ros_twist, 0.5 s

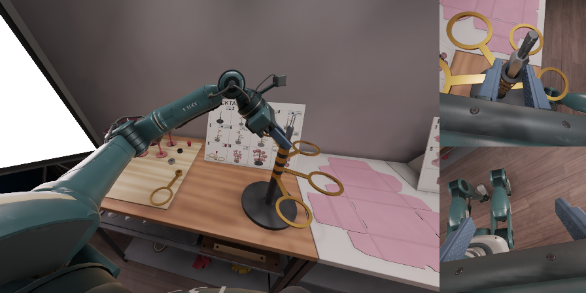R 215 -250 306, 0 0 -100, 0 -100 0, 110. L 493 20 282, 16 -73 -66, -98 -21 0, 28. Base. Head 25 34. Camera 109 38 497, 75 35 -56, 43 -90 0

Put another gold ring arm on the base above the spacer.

right_twist: {linear: {x: 0.000, y: 0.000, z: 0.000}, angular: {x: 0.00, y: 0.00, z: 0.00}}
right_gripper: {position: 0.110}
left_twist: {linear: {x: -0.003, y: 0.021, z: 0.017}, angular: {x: 0.01, y: 0.00, z: 0.01}}
left_gripper: {position: 0.043}
cmd_vel: {linear: {x: 0.000, y: 0.000}, angular: {z: 0.000}}
head: {pan: 0.00, tilt: 0.00}
